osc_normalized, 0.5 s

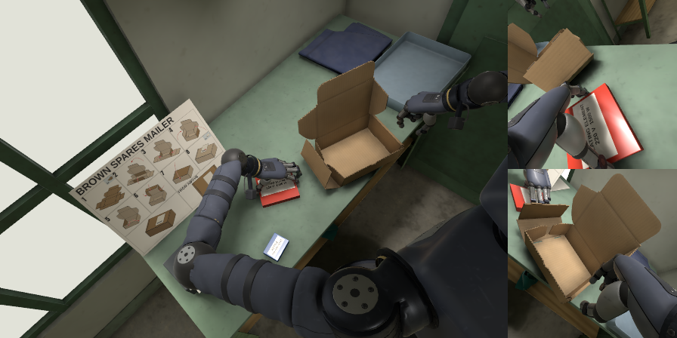R 405 -226 964, 0 0 -100, 89 45 0, 21, tips 15 22 124, 15 71 126, 6 43 75, -10 40 66, -21 39 60. L 499 170 819, 0 0 -100, 19 98 0, 96, tips 15 23 117, 21 -113 119, 4 -122 113, -12 -128 106, -28 -112 96. Camera 69 321 1712, 51 -11 -86, -43 -89 -14

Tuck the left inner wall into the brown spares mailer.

[0.000, 0.000, 0.000, 0.000, 0.000, 0.000, 0.58, 0.000, 0.000, 0.000, 0.000, 0.000, 0.000, 0.000, 0.000, 0.000, 0.000, 0.000, 0.000, 0.000, 0.000, 0.000, -0.009, -0.141, 0.517, 0.000, 0.000, 0.000, -1.00, 0.001, 0.044, -0.015, 0.002, 0.057, 0.011, 0.000, 0.012, 0.025, -0.006, 0.018, 0.018, 0.000, 0.037, 0.027]
